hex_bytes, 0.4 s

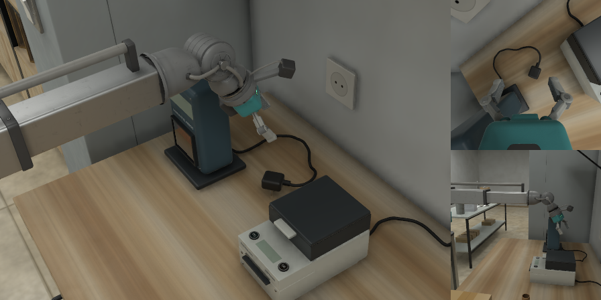R 30 667 901, 49 85 19, 8 18 -98, 70. Camera 838, -5 63 78, 100 8 0

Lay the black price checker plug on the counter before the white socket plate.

done
